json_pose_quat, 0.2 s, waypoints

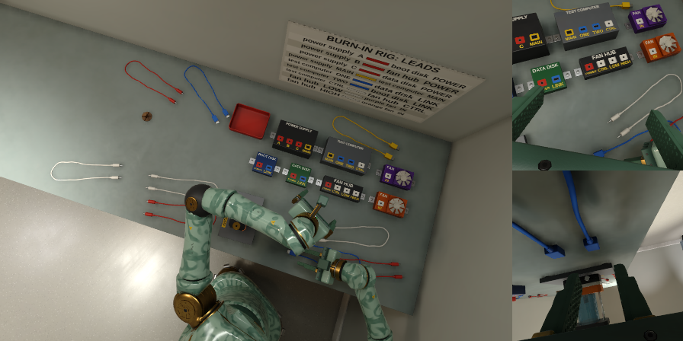R 452 93 56, -41 71 -58, -87 -50 0, 36. L 569 197 274, 57 1 -82, 0 -100 -1, 110. Base. Camera 375 271 1272, 13 13 -98, 74 -67 1
{"right": {"position": [0.452, 0.093, 0.056], "rotation": [0.229, -0.769, 0.444, 0.400], "gripper": 0.036}, "left": {"position": [0.569, 0.197, 0.274], "rotation": [0.004, -0.954, 0.001, -0.298], "gripper": 0.110}, "base": [0.000, 0.000, 0.000]}

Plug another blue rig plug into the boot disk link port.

{"right": {"position": [0.442, 0.109, 0.034], "rotation": [0.227, -0.770, 0.441, 0.402]}}
